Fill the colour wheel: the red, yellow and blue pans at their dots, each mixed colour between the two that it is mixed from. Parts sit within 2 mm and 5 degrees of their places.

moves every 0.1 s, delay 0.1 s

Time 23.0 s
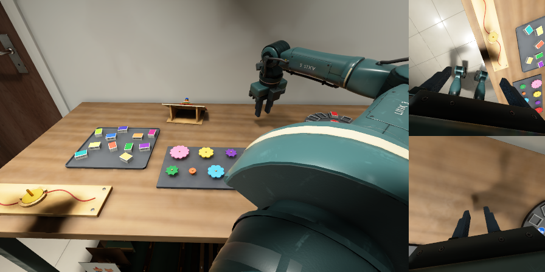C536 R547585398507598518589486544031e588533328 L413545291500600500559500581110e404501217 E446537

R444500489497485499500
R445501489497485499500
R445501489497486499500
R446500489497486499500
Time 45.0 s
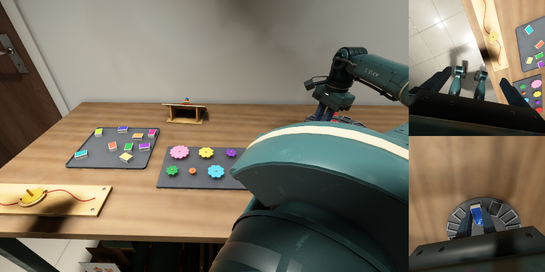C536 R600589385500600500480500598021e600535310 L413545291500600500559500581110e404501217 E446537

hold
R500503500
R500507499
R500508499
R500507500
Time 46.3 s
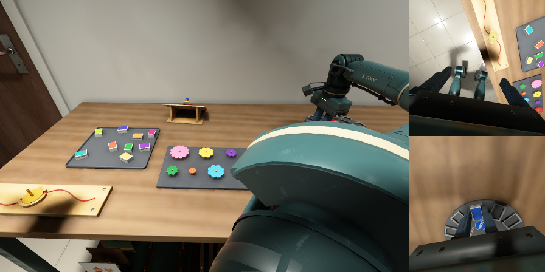C536 R600593385500600500480500598031e600536309 L413545291500600500559500581110e404501217 E446537

hold
R500495500
R500489500
R494486500e500499500
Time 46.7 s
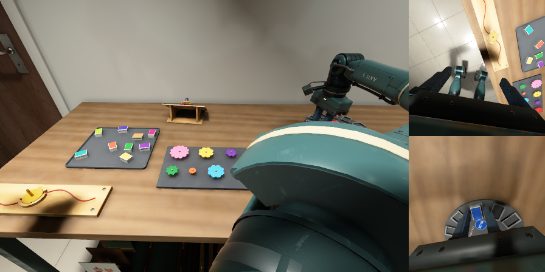C536 R600591385500600500480500598031e600535309 L413545291500600500559500581110e404501217 E446537

R484487501500501499500e499500503
R471491502499501498500
R459493503499501497500
R450494503500502497500
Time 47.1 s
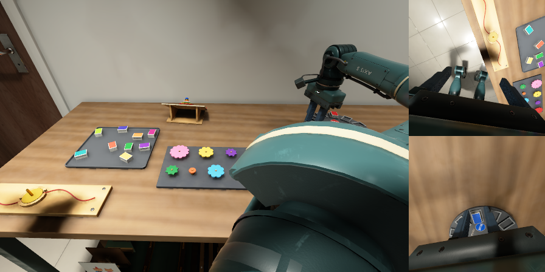C536 R588586385503600499481501598031e599534311 L413545291500600500559500581110e404501217 E446537

R446497503500502497500e492499515
R446500503500502497500e489504521
R445500503500501497500
R445500502500501497500
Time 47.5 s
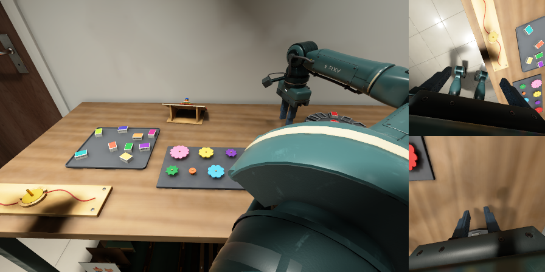C536 R564586387508600500484501599031e595535320 L413545291500600500559500581110e404501217 E446537

R446500500500502497500
R445500500500502497500
R445500500500502497500
R446500500500502497500
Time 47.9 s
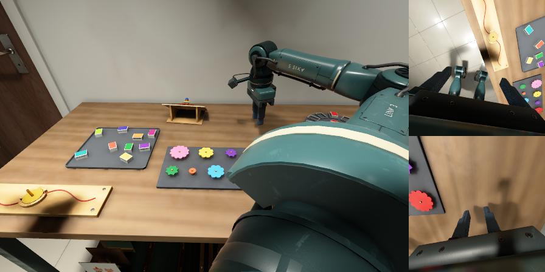C536 R540586387512599500487502599031e585536332 L413545291500600500559500581110e404501217 E446537

R446500499500501497500
R445500497500501498500
R444500497500502498500
R446500497500502497500
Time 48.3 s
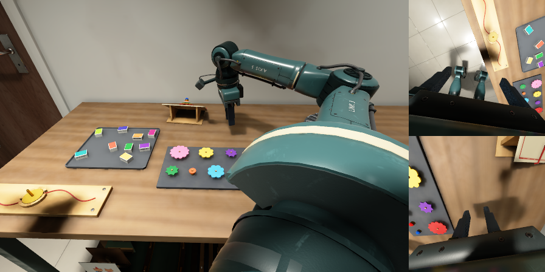C536 R517586386516599500490502599031e570541344 L413545291500600500559500581110e404501217 E446537

R444500495500501497500
R444500494501501497500
R446500494501502497500e451504516
R445500493501502497500e448500513
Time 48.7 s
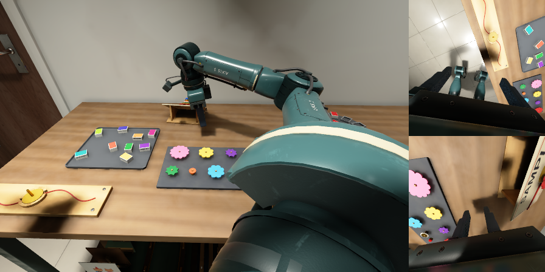C536 R493586383521598500492502600031e549545353 L413545291500600500559500581110e404501217 E446537

R445499493501501497500e448496509
R445500492500501497500e448490505
R445500491500502498500e447483501 Le500500500
R445501491501502498500e446480496
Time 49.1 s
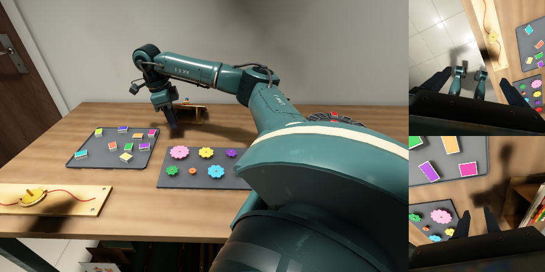C536 R469585380526597500495502600031e526540355 L413545291500600500559500581110e404501217 E446537

R446502491501502497500e442482491
R452505492501502497500e447490487
R458510493501501498500
R472511495
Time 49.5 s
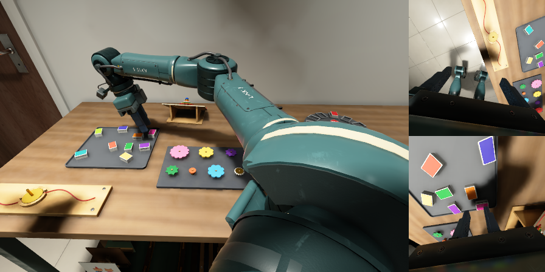C536 R448587376530595500497501600031e502536350 L413545291500600500559500581110e404501217 E446537

R484508497500500499500
R493504499
R497502499
hold
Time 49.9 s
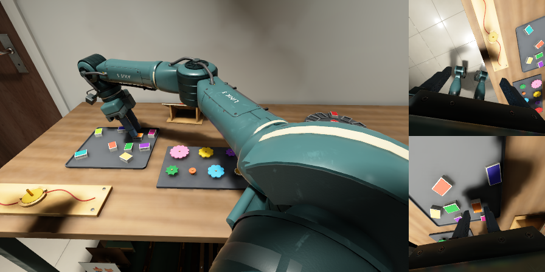C536 R443590375531595500497501600031e496537348 L413545291500600500559500581110e404501217 E446537

hold
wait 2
R500503501500501500500
R499506502500502500500
R499509502
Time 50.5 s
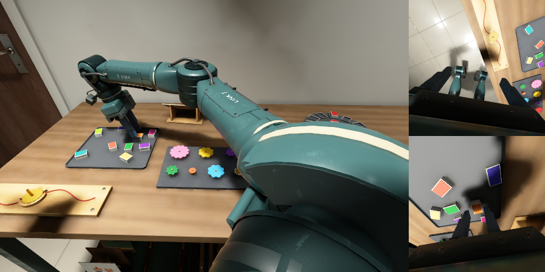C536 R443591375531595500499501600031e496538347 L413545291500600500559500581110e404501217 E446537

R500509501
hold
R500502500
hold
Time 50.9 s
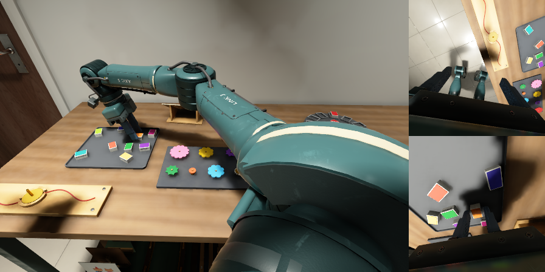C536 R443593376531595500499501600031e496539347 L413545291500600500559500581110e404501217 E446537

hold
R500500500500500500496
hold
R500500500500500500496
hold
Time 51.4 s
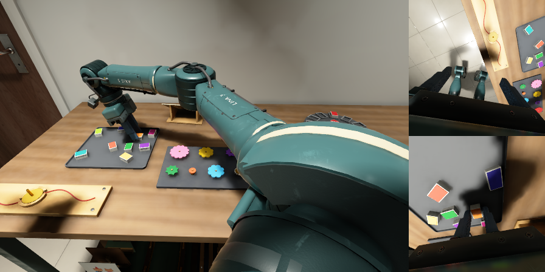C536 R443593376531595500499501600024e496539347 L413545291500600500559500581110e404501217 E446537

R500500500500500500496
hold
R500500500500500500496
hold
R500498500
R500489500
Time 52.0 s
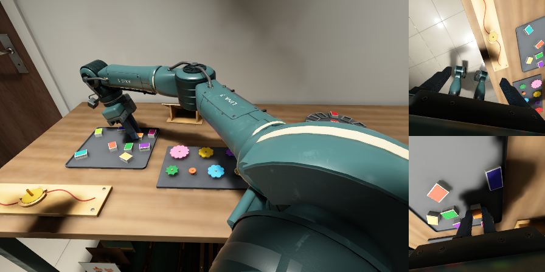C536 R443593376531595500499501600021e496539347 L413545291500600500559500581110e404501217 E446537

R502480500
R511479500
R522485502500499500500
R535488504e539488513
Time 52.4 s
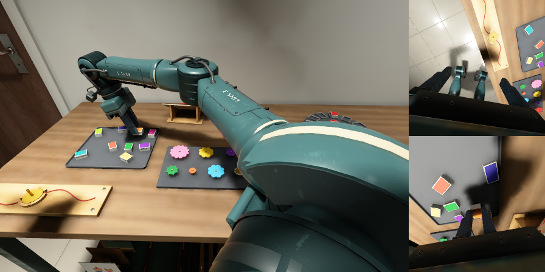C536 R446586376531595500499500600021e502535350 L413545291500600500559500581110e404501217 E446537

R545490504500499500500e550488513
R553494504500498500500e555494512
R556498504
R555500504499499500500
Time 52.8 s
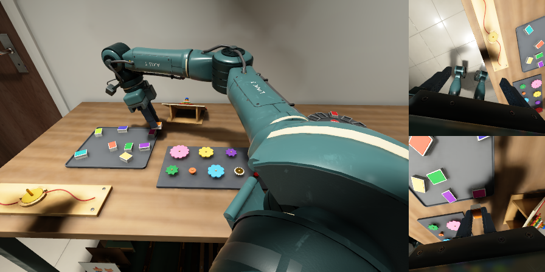C536 R469583378530595502496500600021e525533355 L413545291500600500559500581110e404501217 E446537

R555501504499499500500
R555500505500498499500
R556500505
R555500505499499500500
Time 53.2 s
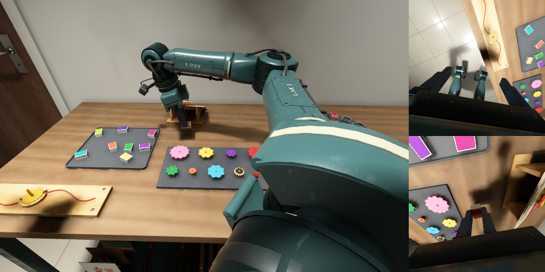C536 R490583380530595502494500600021e547535353 L413545291500600500559500581110e404501217 E446537

R556500505499499500500
R555500505500498500500
R555501505
R556500505500499499500
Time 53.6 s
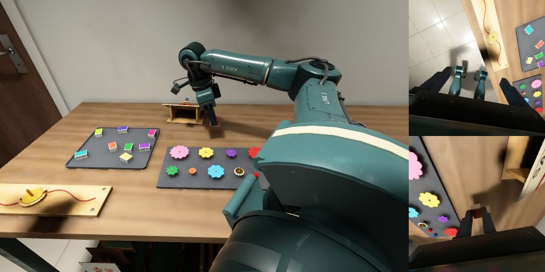C536 R514583382530595502492500600021e567539346 L413545291500600500559500581110e404501217 E446537

R556500505500498499500
R554500505500498500500
R555501504
R556501504500499500500
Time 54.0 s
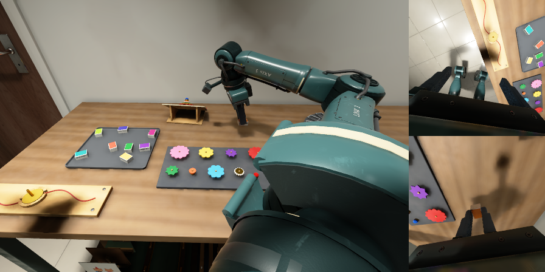C536 R541583385530595503490500599021e582543335 L413545291500600500559500581110e404501217 E446537

R556500505500498500500
R555500505e523495475
R556500505501499499500e521484474 Le500501500
R556499505501498499500e518480475
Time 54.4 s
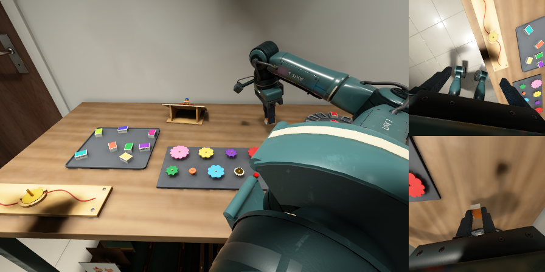C536 R563584386530595503488501599021e592541323 L413545291500600500559500581110e404501217 E446537

R555498506e514486478
R556499506501499500500e511492482
R556500505501498500500e509498485
R556500505e507498487
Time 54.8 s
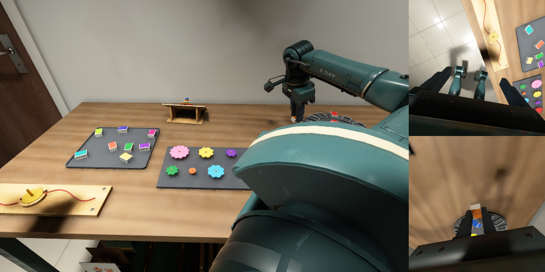C536 R590583389530595504485500599021e598537315 L413545291500600500559500581110e404501217 E446537

R555501505500498500500e504499493
R555501505e502500496
R556500505501499499500e501502498
R556500505501498499500
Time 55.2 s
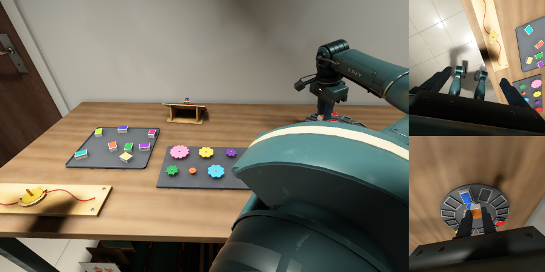C536 R611583391529595504483501599021e599537313 L413545291500600500559500581110e404501217 E446537

R555501505
R549505505500498499500
R542509505
R532510504501499499500
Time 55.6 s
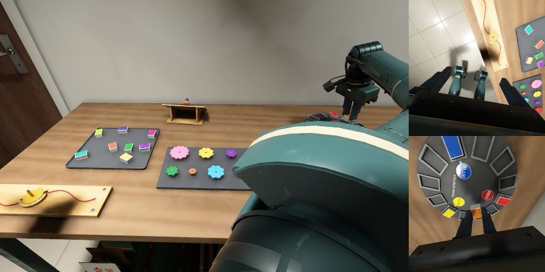C536 R634585393530595505481501598021e596538319 L413546291500600500559500581110e404501217 E446537

R521509503
R512506502
R506504502500499500500
hold
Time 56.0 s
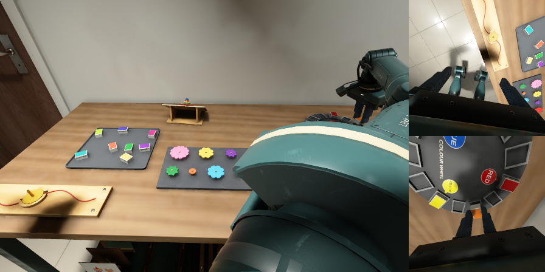C536 R642589394530595506480500598021e593539322 L413546291500600500559500581110e404501217 E446537

R500500500
hold
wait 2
R500503500500501500500
R501506499
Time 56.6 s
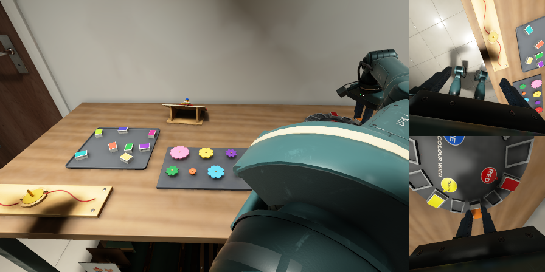C536 R643589394530595506479500598021e593539323 L413546291500600500559500581110e404501217 E446537

R501507499500501500500
R500506499
R500506500
R500506500
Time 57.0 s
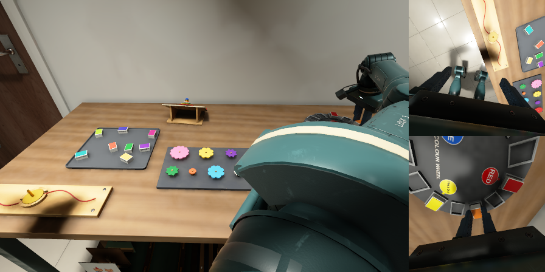C536 R643592393530595506481500598021e593540322 L413546291500600500559500581110e404501217 E446537

hold
hold
R501495500
R501489500
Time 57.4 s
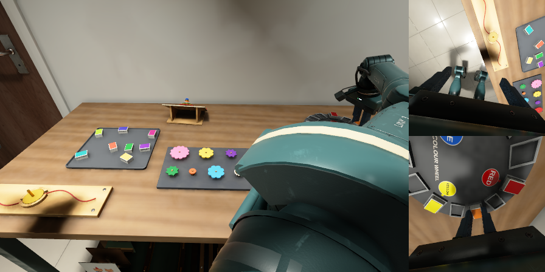C536 R643592393530595506481500598021e593540322 L413546291500600500559500581110e404501217 E446537

R501489500
R500493500
R500497500
hold
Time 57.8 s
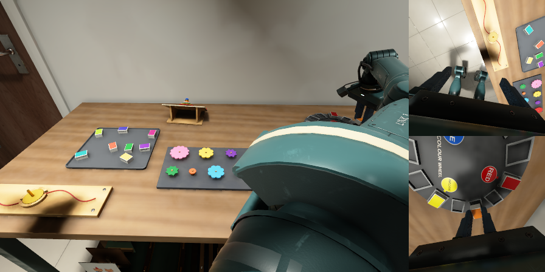C536 R643588393530595506481500598021e593538323 L413546291500600500559500581110e404501217 E446537

hold
hold
hold
R500504500
R501508500
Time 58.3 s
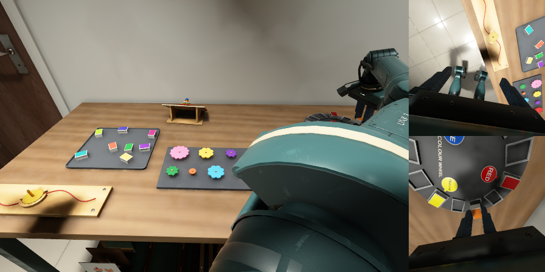C536 R643589393530595506481500598021e593539323 L413546291500600500559500581110e404501217 E446537

R501509500
R500508500
R499506500e501506501
R499508500
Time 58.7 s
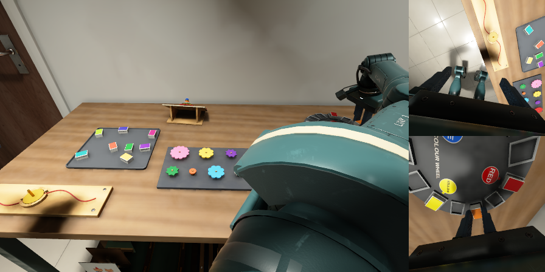C536 R643591394531595506481500598021e594540323 L413546291500600500559500581110e404501217 E446537

hold
hold
hold
R500500500
